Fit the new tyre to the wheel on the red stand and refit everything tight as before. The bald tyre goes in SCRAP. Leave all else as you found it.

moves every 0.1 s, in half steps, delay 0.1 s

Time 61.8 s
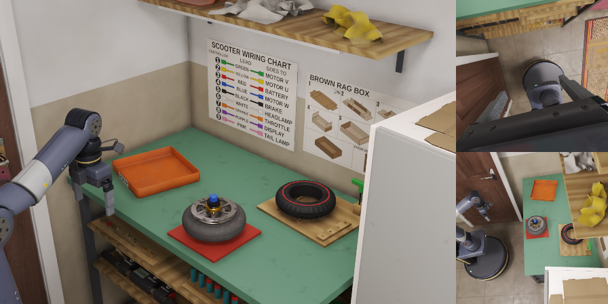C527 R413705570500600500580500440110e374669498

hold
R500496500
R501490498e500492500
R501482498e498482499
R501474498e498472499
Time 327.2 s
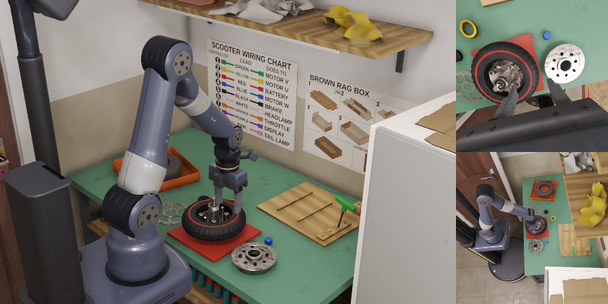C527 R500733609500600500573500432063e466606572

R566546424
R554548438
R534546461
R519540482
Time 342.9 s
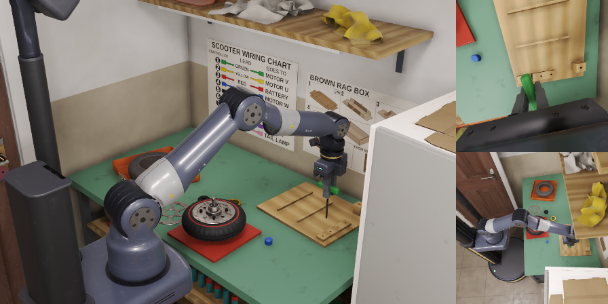C527 R572734630500600500565500576015e506641587

R390474496499438501500
R391474495499428501500
R388474495499420501500
R388472495499414501500
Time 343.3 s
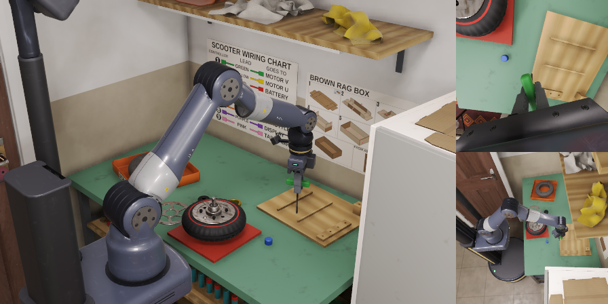C527 R548729629501600500525500597015e491624585

R391472495500416500500
R391474495500424500500
R390474496499434501500
R393476496500446503500
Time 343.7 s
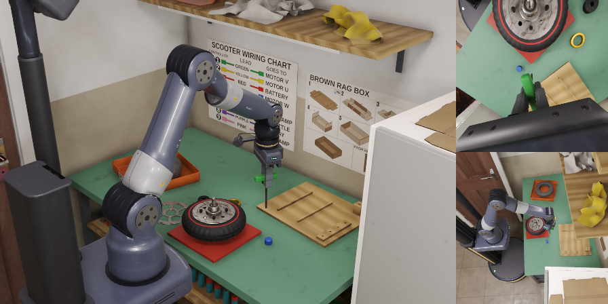C527 R524723628501600500464500593015e476613580

R400478495500460503500
R414482495500474500500
R435488496500484500500
R456492498500490503500
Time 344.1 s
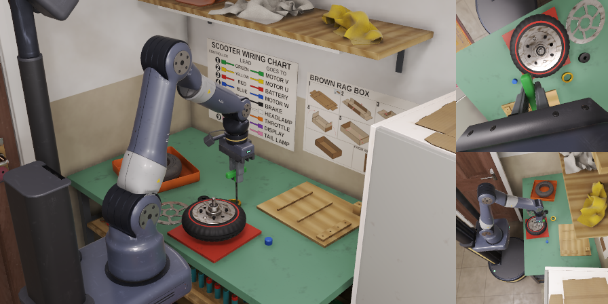C527 R503719628501600500436501577015e463606574

R479496498
hold
hold
hold
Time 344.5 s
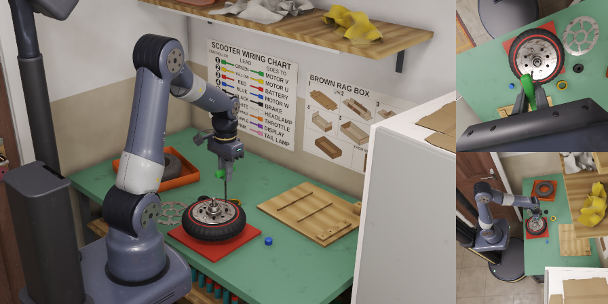C527 R497718628500600500433500574015e460605573

hold
hold
R501500499
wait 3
R500510500500498500500
R500522500
R500526500
